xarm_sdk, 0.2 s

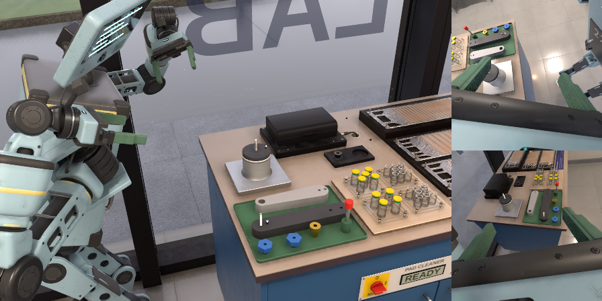R 135 -363 407, 90 10 -42, 13 -99 4, 110. L 375 32 355, -14 -77 -63, -82 44 -36, 110. Base. Camera -6 -1225 860, 33 78 -52, 91 -42 -5
right.set_servo_cartesian([135.4, -363.1, 407.0, 174.9, -64.8, 12.0])
right.set_gripper_position(850)
left.set_servo_cartesian([375.0, 31.5, 355.2, -150.3, -43.7, -139.7])
left.set_gripper_position(850)
base.move(0.0, 0.0, 0.0)

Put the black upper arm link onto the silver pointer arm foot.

right.set_servo_cartesian([135.8, -363.7, 406.9, 175.0, -64.8, 12.0])
left.set_servo_cartesian([375.4, 30.9, 355.3, -150.3, -43.7, -139.6])
base.move(2.4, -6.5, 0.0)
